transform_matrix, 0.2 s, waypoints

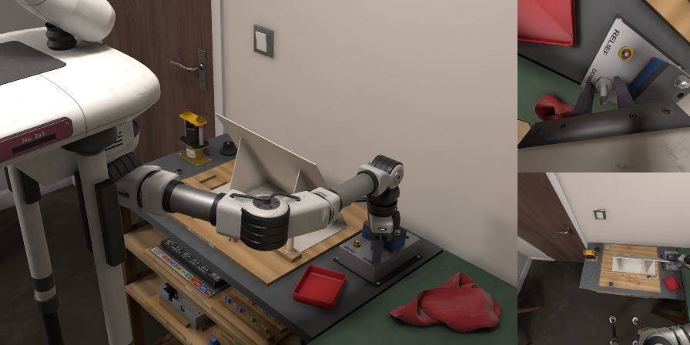R 708 -376 67, 0 0 -100, 77 64 0, 36. Base. Camera -409 -1055 1018, 63 60 -50, 69 -72 0
matrix: -0.640 0.769 -0.002 0.708 0.769 0.640 0.004 -0.376 0.004 0.001 -1.000 0.067; gripper: 0.036
base: 0.000 0.000 0.000

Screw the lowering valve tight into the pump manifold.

matrix: -0.698 0.716 -0.002 0.708 0.716 0.698 0.004 -0.376 0.004 0.001 -1.000 0.067; gripper: 0.000
base: 0.000 0.000 0.001
